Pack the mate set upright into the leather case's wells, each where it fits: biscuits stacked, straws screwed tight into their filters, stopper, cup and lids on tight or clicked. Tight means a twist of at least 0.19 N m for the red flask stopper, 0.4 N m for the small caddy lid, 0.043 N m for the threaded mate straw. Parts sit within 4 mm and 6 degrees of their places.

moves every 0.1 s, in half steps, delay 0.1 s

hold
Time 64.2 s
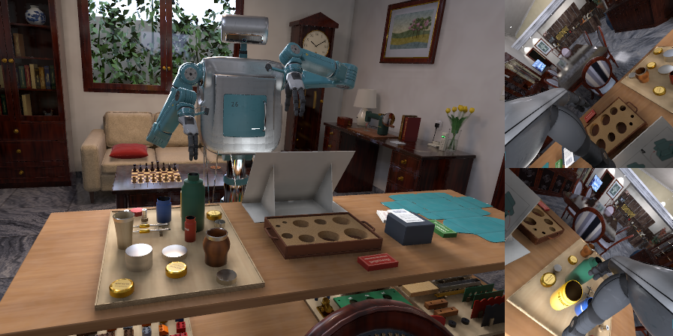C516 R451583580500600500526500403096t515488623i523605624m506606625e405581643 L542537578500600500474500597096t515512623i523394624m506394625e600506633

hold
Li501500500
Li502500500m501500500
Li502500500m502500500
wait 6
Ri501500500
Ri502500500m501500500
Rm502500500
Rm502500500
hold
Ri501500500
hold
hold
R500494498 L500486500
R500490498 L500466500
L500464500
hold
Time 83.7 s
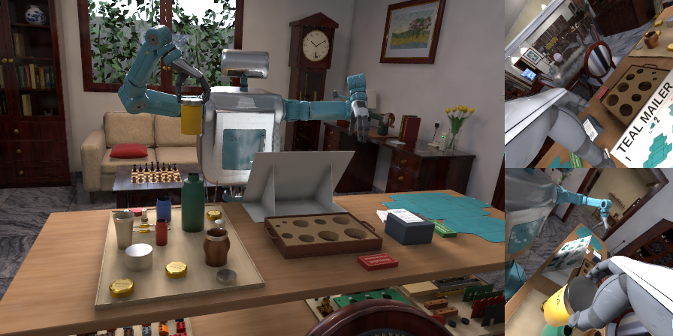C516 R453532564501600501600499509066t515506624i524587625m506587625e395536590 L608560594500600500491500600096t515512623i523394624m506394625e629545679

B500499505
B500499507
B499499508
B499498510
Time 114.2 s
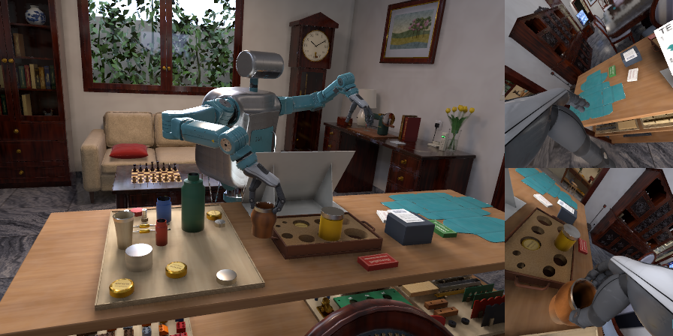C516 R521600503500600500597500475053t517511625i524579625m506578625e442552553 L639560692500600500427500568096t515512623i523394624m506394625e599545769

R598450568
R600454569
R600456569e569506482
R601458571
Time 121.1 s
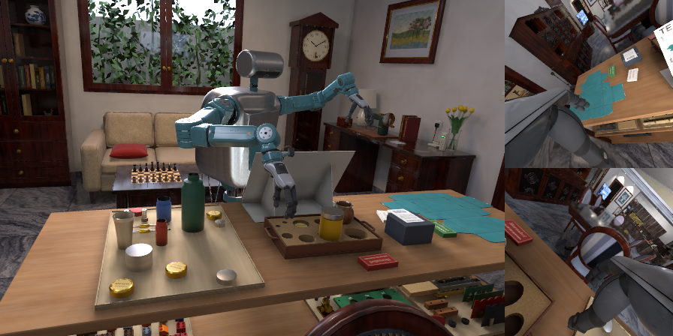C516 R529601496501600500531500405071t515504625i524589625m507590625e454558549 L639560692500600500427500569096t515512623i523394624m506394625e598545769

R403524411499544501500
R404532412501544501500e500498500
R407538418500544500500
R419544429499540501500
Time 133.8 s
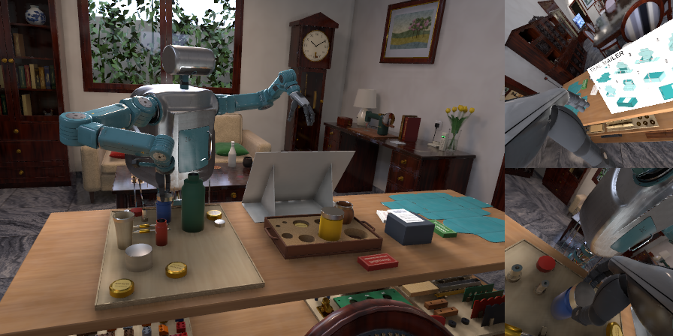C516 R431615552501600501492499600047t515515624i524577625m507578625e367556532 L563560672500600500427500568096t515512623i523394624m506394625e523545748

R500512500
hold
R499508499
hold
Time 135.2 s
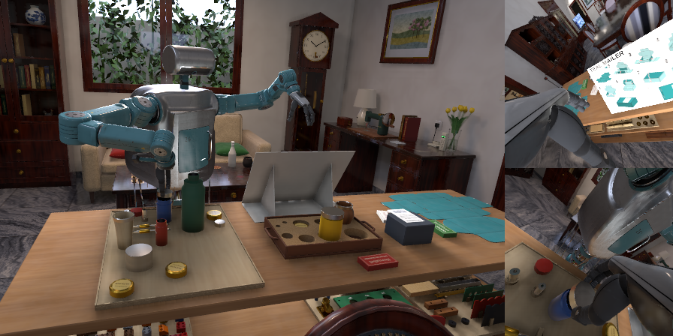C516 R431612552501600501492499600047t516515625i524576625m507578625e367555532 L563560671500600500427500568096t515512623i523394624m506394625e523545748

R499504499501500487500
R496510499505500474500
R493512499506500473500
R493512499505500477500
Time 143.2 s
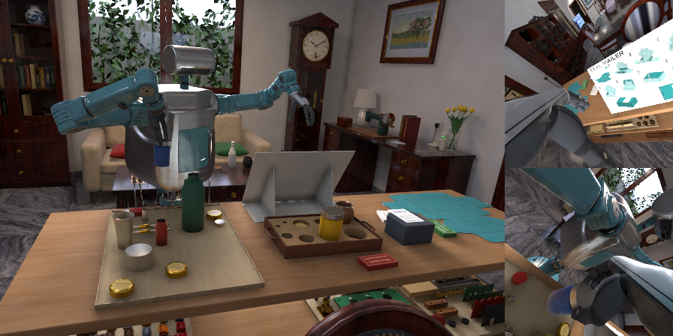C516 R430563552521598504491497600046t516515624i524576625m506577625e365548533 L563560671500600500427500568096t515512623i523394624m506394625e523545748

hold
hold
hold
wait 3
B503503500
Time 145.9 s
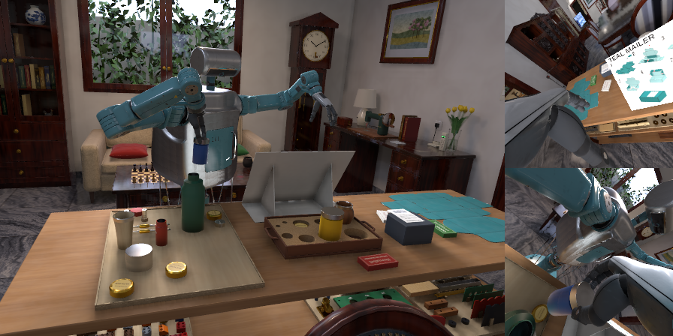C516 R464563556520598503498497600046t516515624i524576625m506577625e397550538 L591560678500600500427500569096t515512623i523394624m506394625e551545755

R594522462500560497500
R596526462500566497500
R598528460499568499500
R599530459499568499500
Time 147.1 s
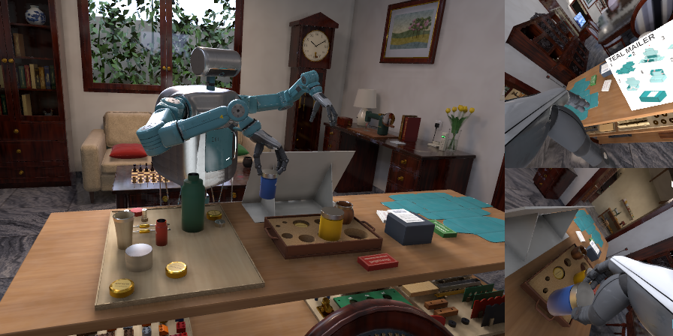C516 R524583531506598479598498518046t516515624i524576625m506577625e429561533 L591560678500600500427500569096t515512623i523394624m506394625e551545755

R595546460497568497500
R592548460497566497500
R584550464499564499500
R577550468497558500500
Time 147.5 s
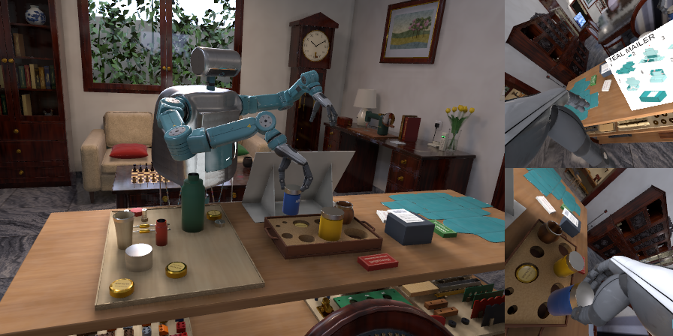C516 R543593523496597478596497471046t516515624i524576625m506577625e449564538 L591560678500600500427500569096t515512623i523394624m506394625e551545755

R563550474496544499500
R549550480496530499500
R529546484497518500500
R517540491499510499500
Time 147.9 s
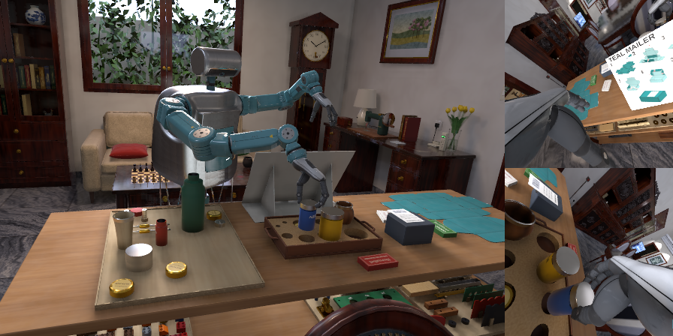C516 R556604518489597479583497444046t516515624i524576625m506577625e468566549 L591560678500600500427500569096t515512623i523394624m506394625e551545755

R506526497
hold
hold
hold
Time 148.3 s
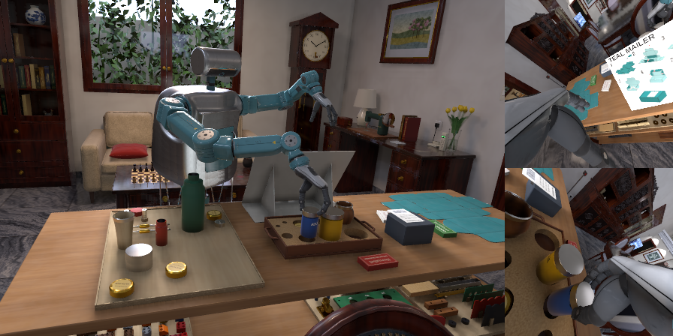C516 R557608517490597479582496443046t516515624i524576625m506577625e469568550 L591560678500600500427500569096t515512623i523394624m506394625e551545755

hold
hold
R499500499
hold
R499498499
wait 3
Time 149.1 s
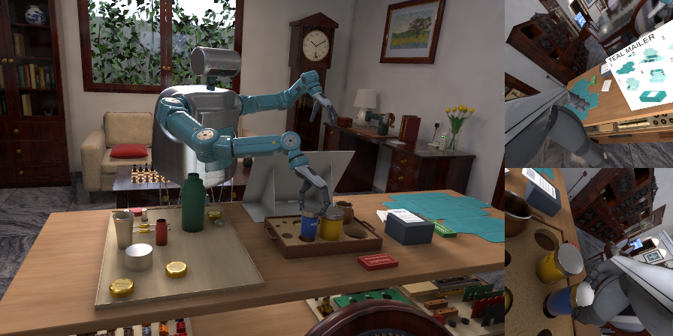C516 R556608517490597479582496443046t516515624i524576625m506577625e469568549 L591560678500600500427500569096t515512623i523394624m506394625e551545755

R499510499499500501500
R497520500497498503500e497502497
R497522500
R500516500
R500514500
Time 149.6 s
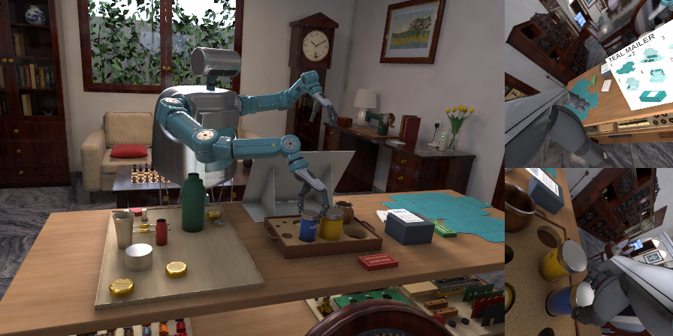C516 R556611517489597477583496444046t516515624i524576625m506577625e468568549 L591560678500600500427500569096t515512623i523394624m506394625e551545755

R500512500
R500508500
hold
hold
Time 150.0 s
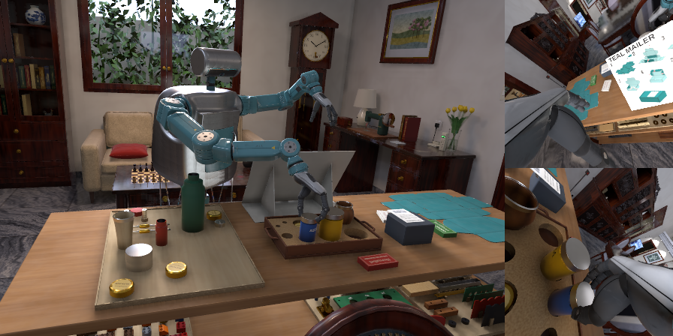C516 R556613517489597478583497444046t516515624i524576625m506577625e469569550 L591560678500600500427500569096t515512623i523394624m506394625e551545755

hold
R500510500
R500520500
R500524500
R500520500
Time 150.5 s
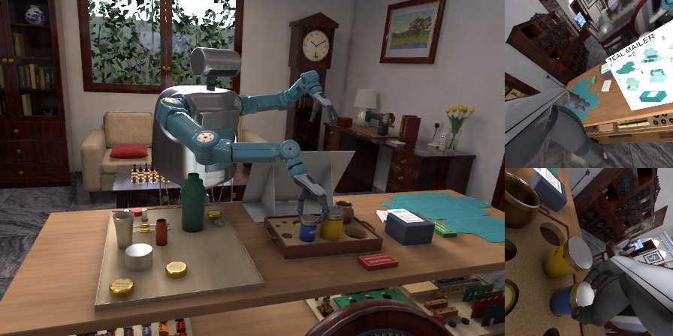C516 R556615517489597478583497444046t516515624i524576625m506577625e469571550 L591560678500600500427500569096t515512623i523394624m506394625e551545755

hold
hold
R500500500
hold
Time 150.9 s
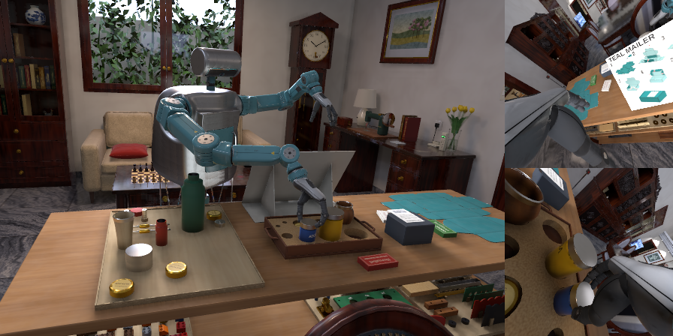C516 R556618517489597478583496444046t516515624i524576625m506577625e469572550 L591560678500600500427500569096t515512623i523394624m506394625e551545755

hold
Rt502522496i499490499m500489498
Rt500499500i500499500m500499500
Ri500501500m500501500
Rt499499500i500501500m500501500
Rt500499500i500502500m500502500
Rt500499500i500503500m500503500
Rt500493500i499508500m500509500
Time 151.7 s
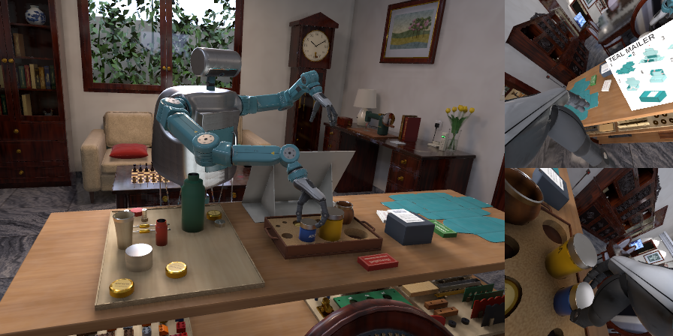C516 R556618517489597477583496444052t516512625i525578626m506580625e469572550 L591560678500600500427500569096t515512623i523394624m506394625e551545755

Rt499494500
Rt499497500i500504500m500504500
Rm500499500
Rt500502500
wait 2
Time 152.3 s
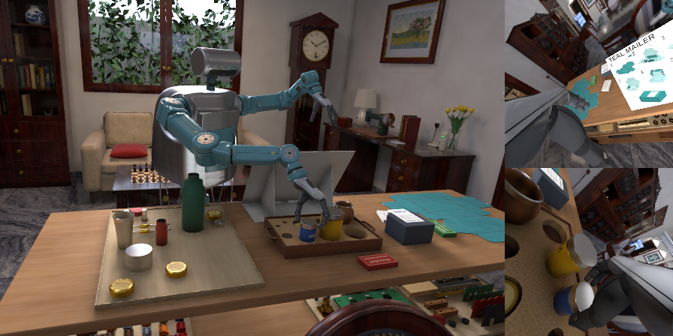C516 R556618517489597478583496444063t515507625i524585626m506586625e469572550 L591560678500600500427500569096t515512623i523394624m506394625e551545755

R499474501
R493448504501494499500t500496500i500504500m500504500
R475428515501474499500t500494500i500507500m500506500
R455426524503452500500
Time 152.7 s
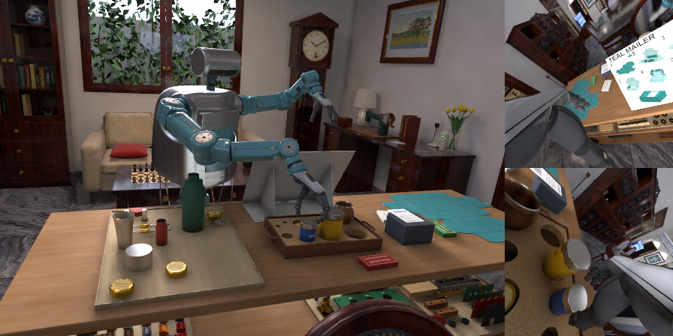C516 R555611518490597478585496447066t515506625i524588626m506588625e467570549 L591560678500600500427500569096t515512623i523394624m506394625e551545755

R443434529506438500500
R441446530507432498500e415480459
R443452531507430501500
R442454533507428501500
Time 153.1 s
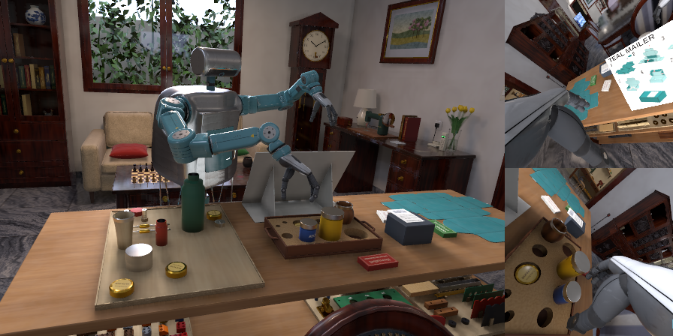C516 R544598524501598478599496488074t515502625i524592626m506591625e451567539 L591560678500600500427500569096t515512623i523394624m506394625e551545755

R440458534507428501500
R439460533507428504500
R439460533507428504500
R439460533507428504500
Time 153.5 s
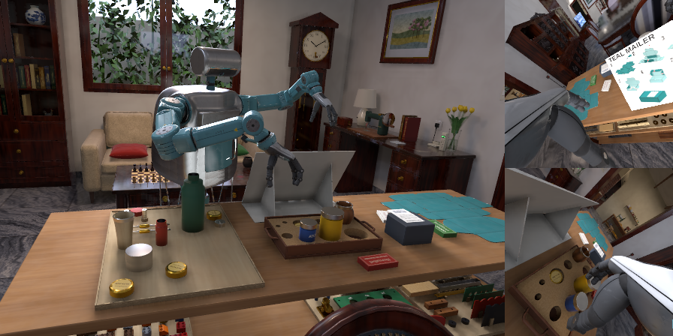C516 R532590531509598484593498538074t515502625i524592626m506591625e440564535 L591560678500600500427500569096t515512623i523394624m506394625e551545755

R437464534506428505500
R437466534506428505500
R436468536504428507500
R436468536504428507500
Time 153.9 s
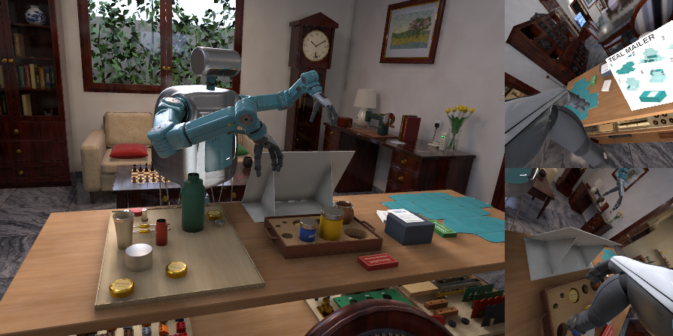C516 R519582538512599493562498578074t515502625i524592626m506591625e437561535 L591560678500600500427500569096t515512623i523394624m506394625e551545755

R435472537502428507500
R435474537502428507500e510482498
R436476539502428507500e503472497
R436478539500428508500e498460496
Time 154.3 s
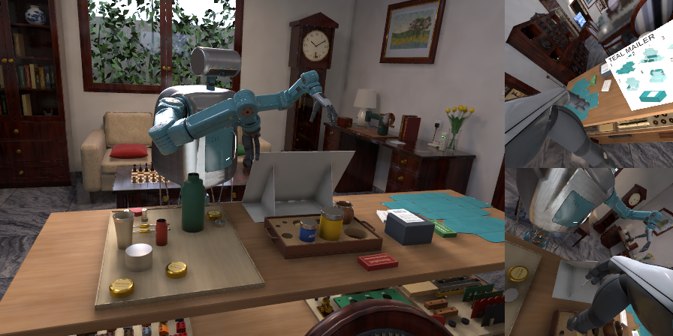C516 R504576547510600500510499600074t515502625i524592626m506591625e438557534 L591560678500600500427500569096t515512623i523394624m506394625e551545755

R435480537500428508500e493454496
R433484539499428507500e491458497
R433490539499430507500e483446498
R435498540499430507500e479436499
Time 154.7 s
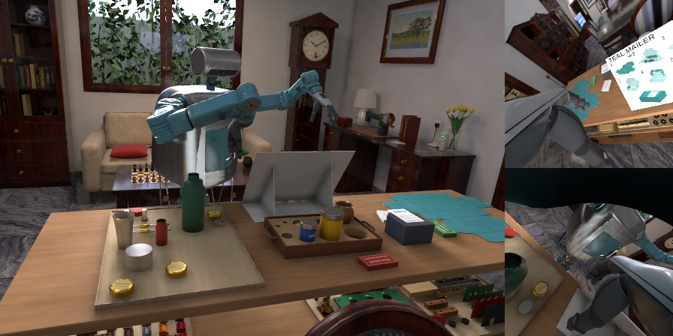C516 R492572554505600502466500594075t515502625i524592626m506591625e437550533 L591560678500600500427500569096t515512623i523394624m506394625e551545755

R435510540497428506500e479438502
R437524537497430506500e483454503
R450560530497446506500e483482501
R465596519499464504500e491516497
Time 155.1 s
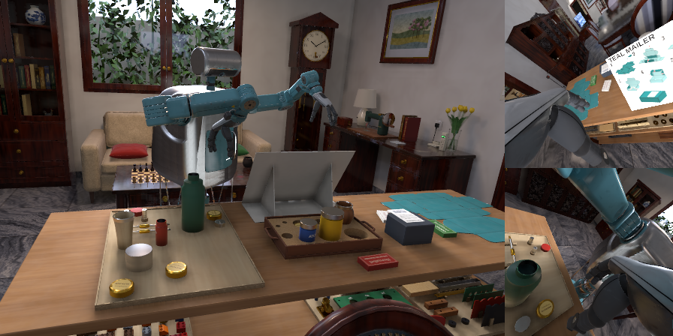C516 R478576562501600501425500567075t515502625i524592626m506591625e432539534 L591560678500600500427500569096t515512623i523394624m506394625e551545755

R483618509499482501500e494542495
R494626503500494500500e501550496
R499620501e507546498
R500608500e508540500
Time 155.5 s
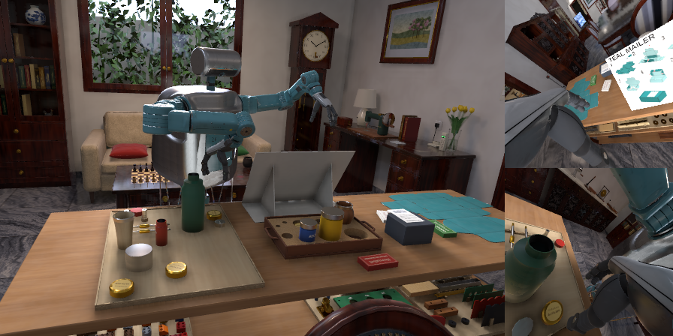C516 R475601564500600500418500557075t515502625i524592626m506591625e431545533 L591560678500600500427500569096t515512623i523394624m506394625e551545755

R500590500
R500576500
R500560500
R500546500
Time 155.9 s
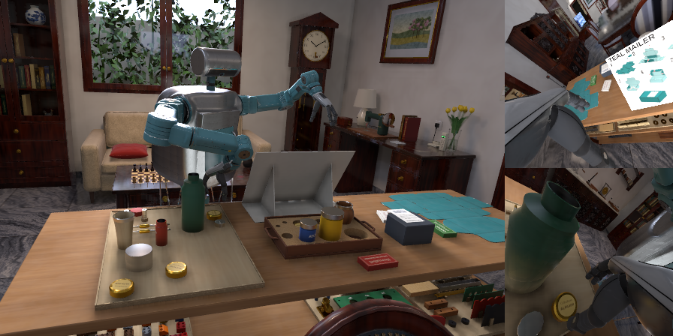C516 R475619564500600500418500557075t515502625i524592626m506591625e433553533 L591560678500600500427500569096t515512623i523394624m506394625e551545755

R500526500
R500510500
hold
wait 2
R500516500
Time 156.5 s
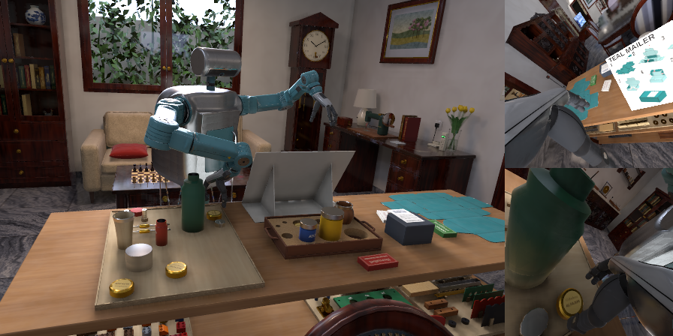C516 R475624564500600500418500557075t515502625i524592626m506591625e434556533 L591560678500600500427500569096t515512623i523394624m506394625e551545755

R500532500t500502500i500499500m500497500
R500538500t500504500i500497500m500495500
R501534499
R500526500t500503500i500497500
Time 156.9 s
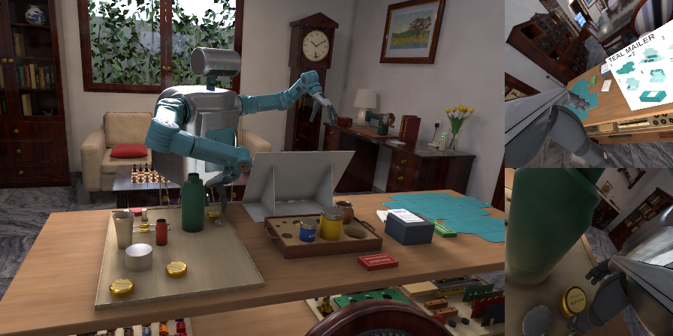C516 R475629563500600500418500557071t515504625i524591626m506589625e435558534 L591560678500600500427500569096t515512623i523394624m506394625e551545755

R501520501t500501500i499500500
R500518500t500505500i499498500m500497500
R500516500t500499500i500501500m501500500e504500501
Rt500503500i500498500m500499500
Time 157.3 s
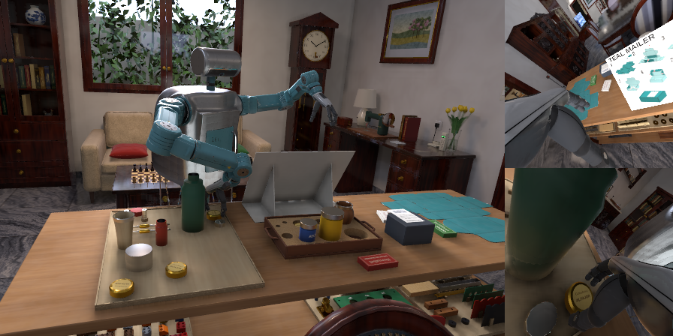C516 R475634564500600500418500557065t515507625i524589626m506586625e436560534 L591560678500600500427500569096t515512623i523394624m506394625e551545755

Rt500499500m500502500
R500500500m500501500
Rt500504500i500497500m500495500
Rt500504500i500497500m500495500
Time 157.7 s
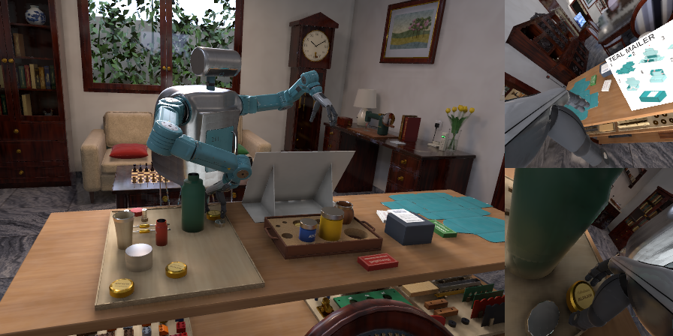C516 R475635564500600500418500557064t515508625i524587626m506586625e436560534 L591560678500600500427500569096t515512623i523394624m506394625e551545755

Ri500496500m500495500
Rt500503500i500496500m500495500
Rt500499500i500496500m500499500
Ri500496500m500501500
Ri500495500
Rt500502500i500500499m500499500
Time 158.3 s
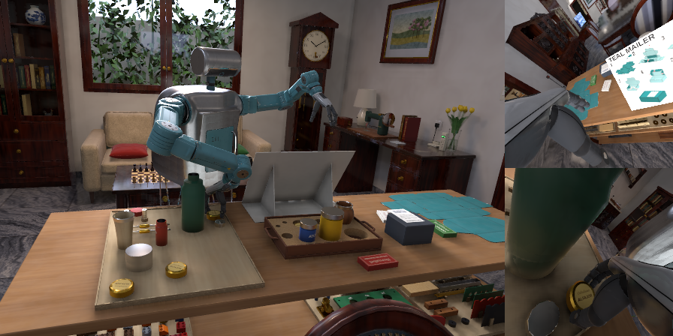C516 R475635564500600500418500557056t516510625i524581626m506581625e436560534 L591560678500600500427500569096t515512623i523394624m506394625e551545755

Rt500507499i500499499m500496499
Rt500511499i500497499m500494499
Rt500510499i500495500
Rt500510499i500493500m500493499
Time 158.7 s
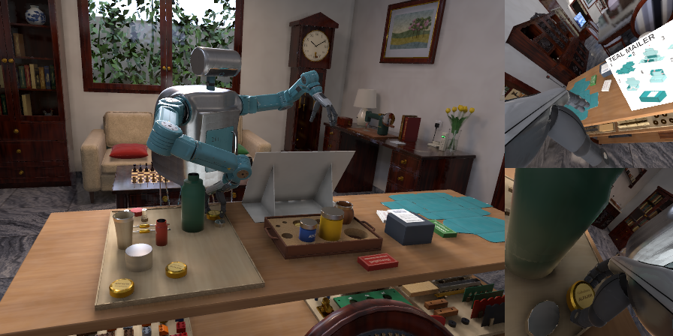C516 R475635563500600500418500557053t515512624i524580625m506580625e436560534 L591560678500600500427500569096t515512623i523394624m506394625e551545755

Rt501510499
Rt501511499
hold
R500496500
R504476496500502500500
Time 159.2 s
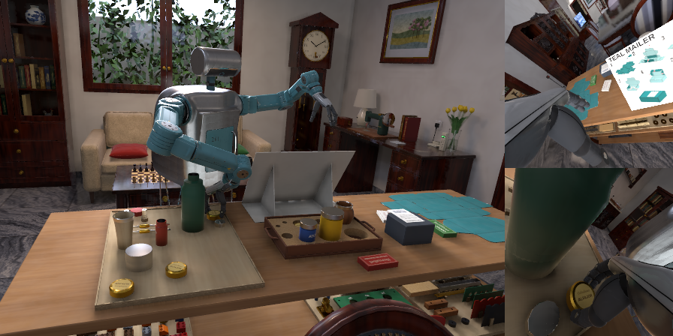C516 R475635564500600500418500557052t516512624i524579625m506579625e436560534 L591560678500600500427500569096t515512623i523394624m506394625e551545755

R510454487500508500500
R524444465500526500500
R544444442500546500500
R559452432500560500500
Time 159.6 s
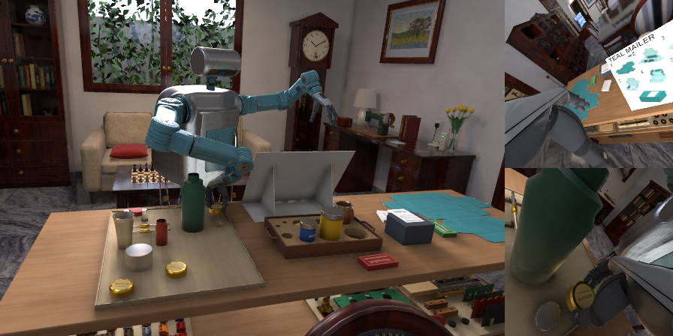C516 R479626559500600500426500567052t516512624i524579625m506579625e435557534 L591560678500600500427500569096t515512623i523394624m506394625e551545755

R566462433500566500500e518484501
R575470438500568500500
R582474442500568500500
R586478449499568499500
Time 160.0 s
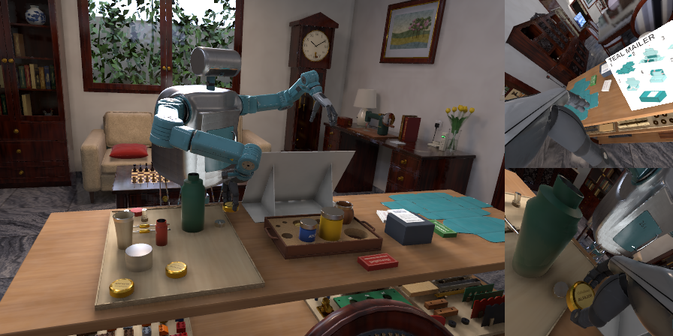C516 R493618545500600500465499594052t516512624i524579625m506579625e438554534 L591560678500600500427500569096t515512623i523394624m506394625e551545755

R592482458499568499500
R597486467499570499500e550498511
R598490477499570499500e548496513
R601494486497568500500e546498516
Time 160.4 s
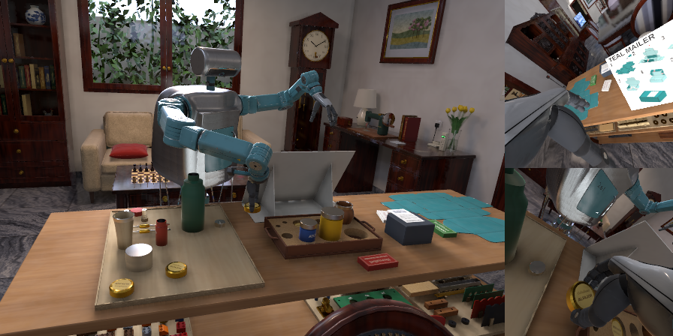C516 R512614537500600501514499599052t516512624i524579625m506579625e448555536 L591560678500600500427500569096t515512623i523394624m506394625e551545755

R603498498499568499500e543502516
R603504507499570499500e536502515
R601506515499570499500e529500513
R596514524499568499500e527500512
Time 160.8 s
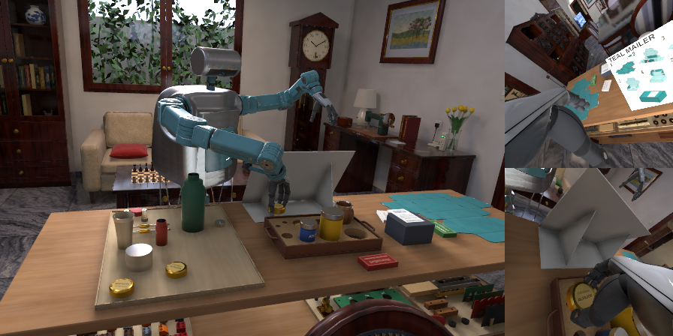C516 R534614537499600500560500580052t516512624i524579625m506579625e457554540 L591560678500600500427500569096t515512623i523394624m506394625e551545755

R590520530499562499500e527498515
R575526532499552499500
R560532532499540499500
R539538523499524499500
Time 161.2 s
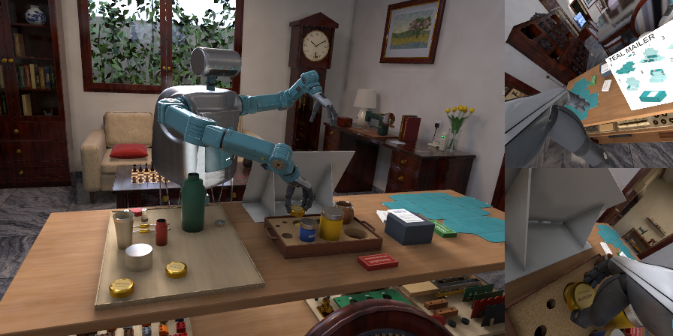C516 R551618542499600500587501549052t516512624i524579625m506579625e463554543 L591560678500600500427500569096t515512623i523394624m506394625e551545755

R522540515499510499500
R507526507
R502510504
hold
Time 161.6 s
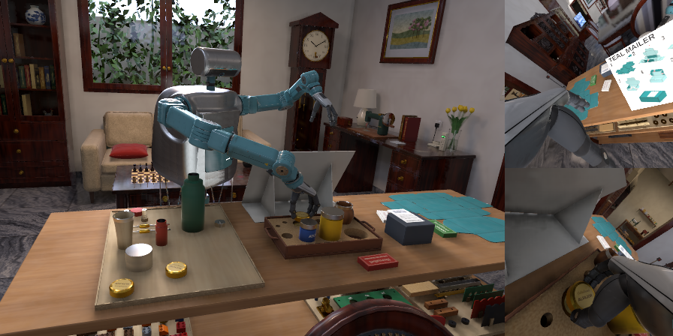C516 R555624545500600500591500542052t516512624i524579625m506579625e467557546 L591560678500600500427500569096t515512623i523394624m506394625e551545755

hold
hold
R501510499503500500500t502511499i498494499
R501520499504500498500
R501522499
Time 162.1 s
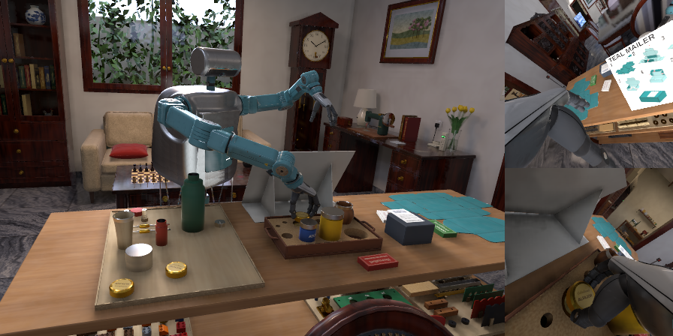C516 R555625545500600500591500543052t516512624i524579625m506579625e467558546 L591560678500600500427500569096t515512623i523394624m506394625e551545755

R501516499
R500514500
R500514500
R500508500
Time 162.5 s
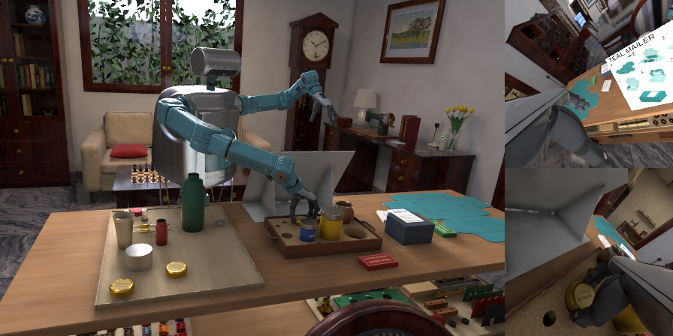C516 R555629545500600502590499543052t517512624i523579625m506578625e468561547 L591560678500600500427500569096t515512623i523394624m506394625e551545755

hold
Rt499511499i500495500
R500500500
hold
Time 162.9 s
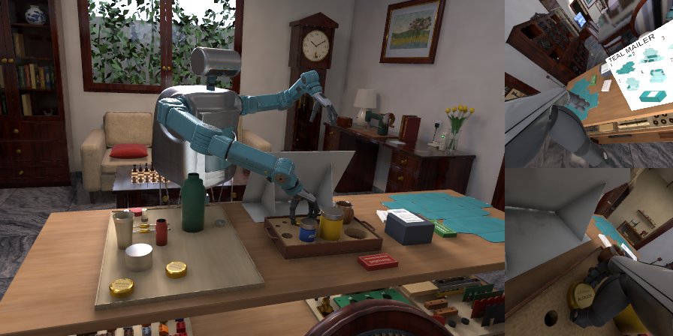C516 R555630545500600502590499543052t517512624i523579625m506578625e468562547 L591560678500600500427500569096t515512623i523394624m506394625e551545755

Rt500505500i500497500m500497500
Rt501500500i499500500m500499500
Rt501499500i500501500m500501500
Rt501499500i500502500m500502500
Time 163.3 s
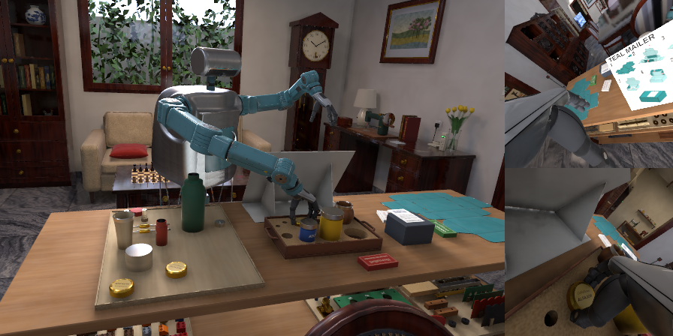C516 R555630545500600502590499543053t516511624i523580626m506579625e468562547 L591560678500600500427500569096t515512623i523394624m506394625e551545755

Rt500498500i500502500m500502500
Rt500498500i500503500m500503500
Rt499495500i500506500m500507500
Rt499497500m500506500
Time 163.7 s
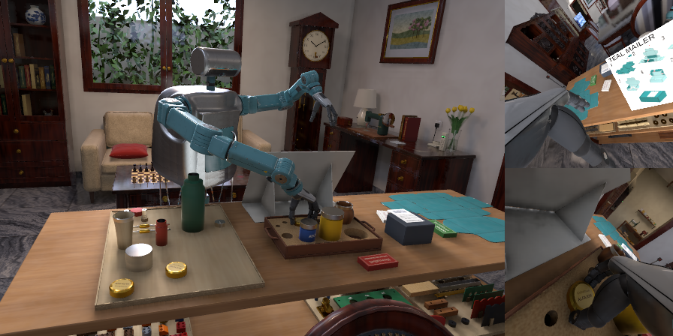C516 R555630545500600502590499543058t517509624i523582626m506581625e468562547 L591560678500600500427500569096t515512623i523394624m506394625e551545755

hold
Rt499500500
hold
hold
R497476497500502500500
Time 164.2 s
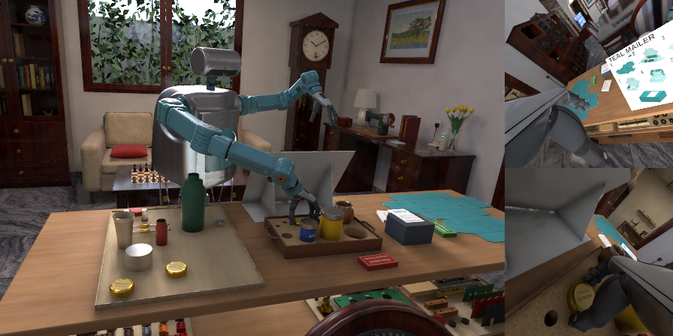C516 R555630545500600502590499543066t515506624i523587626m506587625e468562547 L591560678500600500427500569096t515512623i523394624m506394625e551545755

R491450492500506500500t500498500i500503500m500503500e481460482
R464436471500518500500t500496500i500505500m500505500e448440462
R433442448500534500500
R410456432500550500500
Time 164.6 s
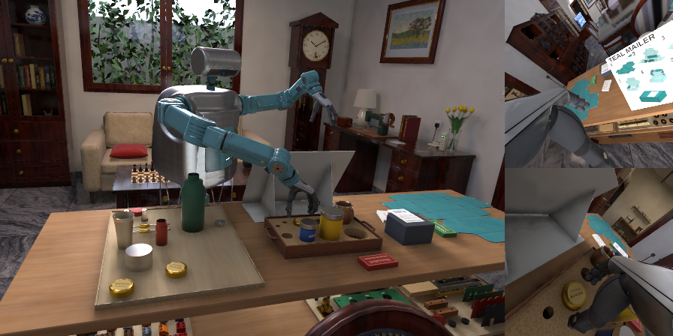C516 R550620541501600501594499534072t515504624i523591626m506591625e463555543 L591560678500600500427500569096t515512623i523394624m506394625e551545755

R403466425501562501500
R399476424501566501500
R399482424501566501500e398466483
R399486424501566501500e401488489
